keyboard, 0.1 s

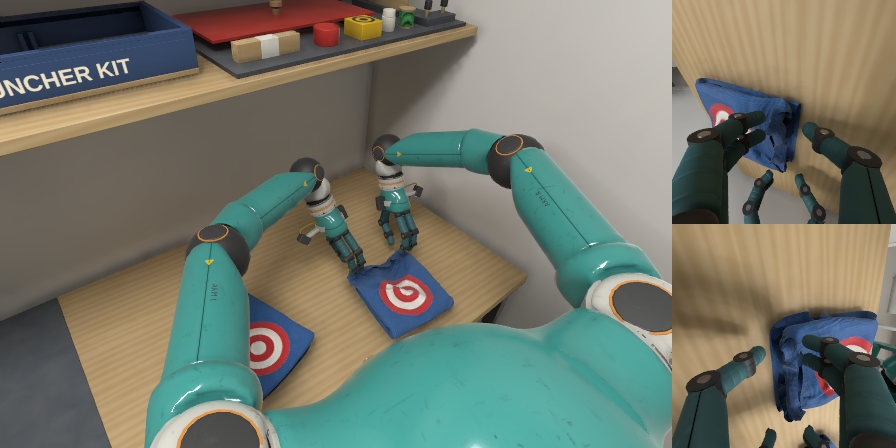R 176 680 735, 19 93 -31, 48 -36 -80, 40, tips 0 -29 145, 12 28 147, -12 28 146. L 53 674 663, 42 89 -17, -44 37 82, 40, tips 0 29 145, 12 -28 147, -12 -28 146. Base. Camera 738, 2 65 76, 100 -3 0

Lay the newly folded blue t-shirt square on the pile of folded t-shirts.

R> d1 r7 i1 q3 j2 x1 L> a1 r6 s1 i2 e3 j1 x1
